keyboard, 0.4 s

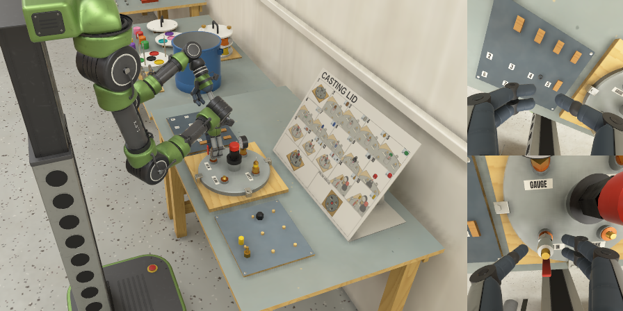R -75 1069 1453, 0 100 0, 39 0 -92, 52, tips 0 -36 145, 12 34 146, -12 33 146. L -118 1016 1690, 0 100 0, 69 0 -73, 26, tips 0 22 129, 12 -21 131, -12 -21 131. Base. Camera 1987, 0 60 80, 100 -1 0

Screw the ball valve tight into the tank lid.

R> d25 r14 s15 e13
